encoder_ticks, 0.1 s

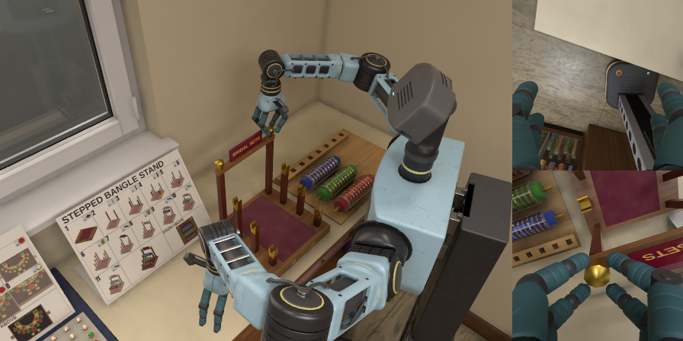R joints 103 53 -92 91 -83 98 164, 510 -273 326, 0 0 -100, 58 81 0, 16, tips 18 -15 131, 19 17 131, -19 17 131, -19 -16 131. L joints -16 120 11 129 -71 66 -48, 368 300 256, 0 0 -100, 0 -100 0, 112, tips 19 66 131, 19 -66 131, -19 -66 131, -19 66 131. Torso joints 812. Base. Camera 50 791 1174, 32 -67 -66, -90 -43 0
3216,2650,1005,3083,1109,3166,3917,16,18,-15,131,19,17,131,-19,17,131,-19,-16,131,1861,3418,2173,3513,1244,2804,1503,112,19,66,131,19,-66,131,-19,-66,131,-19,66,131,812,0,0,2048

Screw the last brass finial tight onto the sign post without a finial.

3230,2643,1017,3070,1118,3190,3789,15,18,-16,131,19,15,131,-19,15,131,-19,-16,131,1861,3418,2173,3513,1244,2805,1503,112,19,66,131,19,-66,131,-19,-66,131,-19,66,131,812,0,0,2048
